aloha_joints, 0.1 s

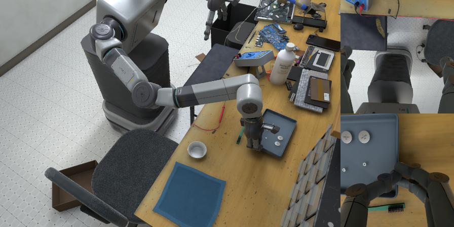R joints 95 24 -47 60 50 -92 112, 893 -318 791, 31 3 -95, 0 -100 -3, 0, tips 0 -2 140, 12 4 143, -12 5 143. L joints 147 16 -84 94 123 -101 173, 565 -27 1022, 0 0 -100, 0 -100 0, 126, tips 0 75 145, 12 -74 147, -12 -74 147. Torso joints 61. Camera 902 -843 1609, -36 48 -80, 85 52 -8
[2.561, 0.281, -1.467, 1.644, 2.144, -1.771, 3.022, 1.00, 0.000, 0.075, 0.145, 0.012, -0.074, 0.147, -0.012, -0.074, 0.147, 1.666, 0.427, -0.812, 1.049, 0.877, -1.608, 1.951, 0.00, 0.000, -0.002, 0.140, 0.012, 0.004, 0.143, -0.012, 0.005, 0.143, 0.061]

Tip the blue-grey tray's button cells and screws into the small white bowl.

[2.561, 0.281, -1.467, 1.644, 2.144, -1.771, 3.022, 1.00, 0.000, 0.075, 0.145, 0.012, -0.074, 0.147, -0.012, -0.074, 0.147, 1.649, 0.427, -0.813, 1.050, 0.870, -1.594, 1.950, 0.00, 0.000, 0.025, 0.119, 0.012, -0.020, 0.128, -0.012, -0.019, 0.129, 0.061]
